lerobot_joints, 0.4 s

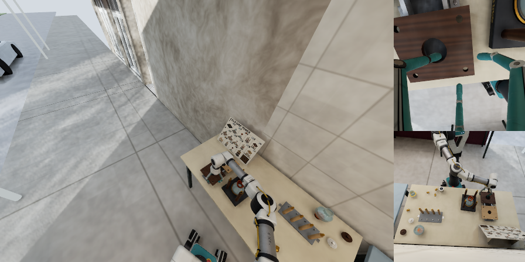R joints 76 -3 -89 54 -103 83 29, 557 166 68, 0 0 -100, -88 -47 0, 87, tips 0 -50 200, 43 25 200, -43 25 199. Torso joints 404. Base. Camera 60 38 1150, 60 35 -71, 50 -87 0
{"j1.pos": 75.8, "j2.pos": -2.9, "j3.pos": -88.8, "j4.pos": 53.9, "j5.pos": -103.4, "j6.pos": 82.6, "j7.pos": 29.4, "grip.pos": 50, "thumb_x.pos": 0.0, "thumb_y.pos": -50.4, "thumb_z.pos": 199.7, "index_x.pos": 43.0, "index_y.pos": 25.1, "index_z.pos": 199.5, "middle_x.pos": -43.0, "middle_y.pos": 24.9, "middle_z.pos": 199.4, "t1.pos": 404.5, "forward.pos": 0.0, "left.pos": 0.0, "turn_left.pos": 0.0}

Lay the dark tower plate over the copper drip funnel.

{"j1.pos": 74.1, "j2.pos": -3.7, "j3.pos": -89.9, "j4.pos": 51.9, "j5.pos": -104.4, "j6.pos": 80.8, "j7.pos": 28.6, "grip.pos": 50, "thumb_x.pos": 0.0, "thumb_y.pos": -50.6, "thumb_z.pos": 199.7, "index_x.pos": 43.2, "index_y.pos": 25.3, "index_z.pos": 199.6, "middle_x.pos": -43.2, "middle_y.pos": 25.6, "middle_z.pos": 199.4, "t1.pos": 404.4, "forward.pos": 0.0, "left.pos": 0.1, "turn_left.pos": 0.0}
